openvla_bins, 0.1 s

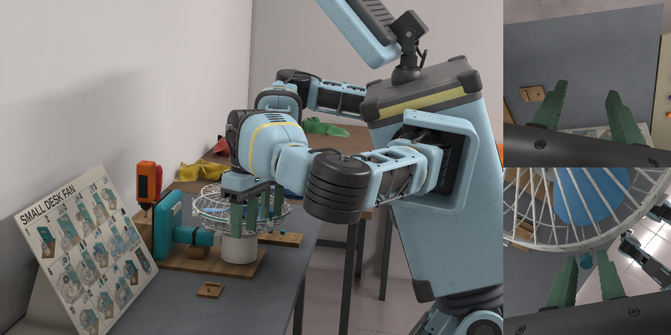R 47 104 1754, -5 96 26, 85 -10 52, 24. L -15 122 1482, -5 96 26, -52 20 -83, 46. Base. Camera 734, 5 -96 -26

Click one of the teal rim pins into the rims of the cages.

128 128 128 128 128 128 15 128 128 128 128 128 128 106 128 128 128
